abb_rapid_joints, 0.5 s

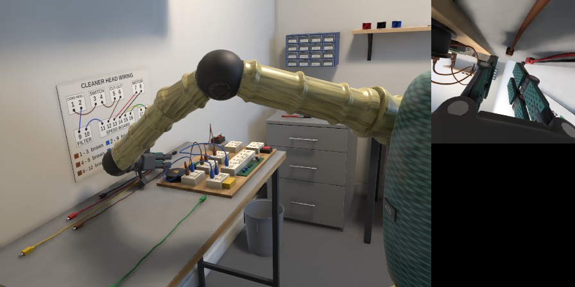R joints 113 -12 -30 73 -36 -76 -55, 809 -503 48, -42 -85 -31, 90 -44 -1, 30. Torso joints 476. Camera 500 701 499, 9 -95 -31, -100 -7 -6
MoveAbsJ [113.1,-12.5,-29.6,73.3,-35.9,-75.8,-54.6], vmax, fine, tool0;
g_MoveTo 30.0;
Set_torso [475.9];

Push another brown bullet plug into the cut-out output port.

MoveAbsJ [110.9,-11.5,-29.5,70.9,-34.5,-77.9,-53.7], vmax, fine, tool0;
g_MoveTo 23.1;
